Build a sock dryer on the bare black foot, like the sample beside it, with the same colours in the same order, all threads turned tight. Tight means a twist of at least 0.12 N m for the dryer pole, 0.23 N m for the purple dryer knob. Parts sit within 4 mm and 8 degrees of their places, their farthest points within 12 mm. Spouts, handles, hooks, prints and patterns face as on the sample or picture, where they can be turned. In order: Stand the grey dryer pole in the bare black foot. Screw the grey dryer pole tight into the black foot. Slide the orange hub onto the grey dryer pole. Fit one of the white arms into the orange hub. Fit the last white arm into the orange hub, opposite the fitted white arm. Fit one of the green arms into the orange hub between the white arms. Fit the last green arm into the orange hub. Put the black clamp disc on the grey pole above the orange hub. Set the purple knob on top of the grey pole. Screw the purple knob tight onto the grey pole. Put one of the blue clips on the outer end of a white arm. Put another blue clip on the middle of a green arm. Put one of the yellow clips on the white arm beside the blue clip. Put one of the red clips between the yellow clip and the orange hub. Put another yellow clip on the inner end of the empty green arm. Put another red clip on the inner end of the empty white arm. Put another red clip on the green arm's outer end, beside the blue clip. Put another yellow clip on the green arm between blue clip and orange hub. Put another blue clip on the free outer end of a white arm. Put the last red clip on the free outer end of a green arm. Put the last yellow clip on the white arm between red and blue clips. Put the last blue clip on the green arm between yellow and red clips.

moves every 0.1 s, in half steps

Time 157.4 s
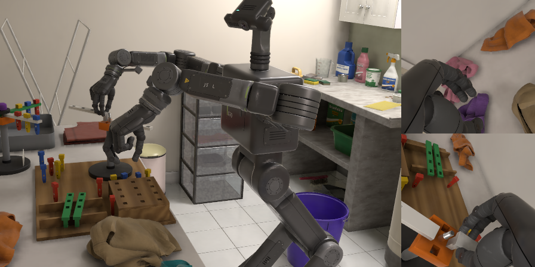C517 R413621688492600498457495410016t514530624i523561625m504561624r490543556l478542551e485581758 L458604524500600500595500532031t515476624i523431625m506431625r490459566l479461559e556563505

R500522502
R502522502
R502524500
R502528500
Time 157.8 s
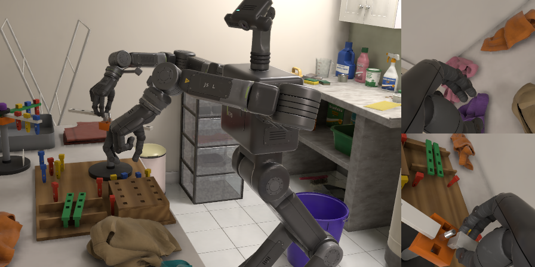C517 R413622688492600498457494410016t514530624i523560625m504561624r490543556l478542551e485582759 L459604524500600500595500532031t515476624i523431625m506431625r490459566l479461559e556563505

R502528500
R502526502
hold
hold
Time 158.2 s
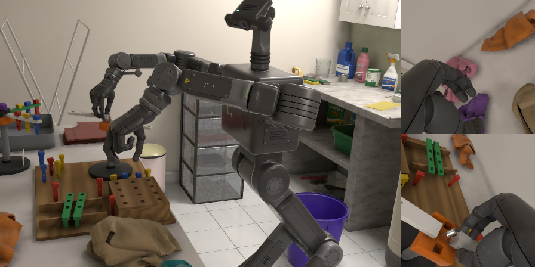C517 R412624688492600498457494410016t513530624i522560625m504561624r490543556l478542551e485582759 L459604524500600500595500532031t515476624i523431625m506431625r490459566l479461559e556563505

hold
R504512501t503517495i499491497m501492497
R504502501t501500500i500499500m500499500
R502486502501502496500t500499500i500501500m500501500
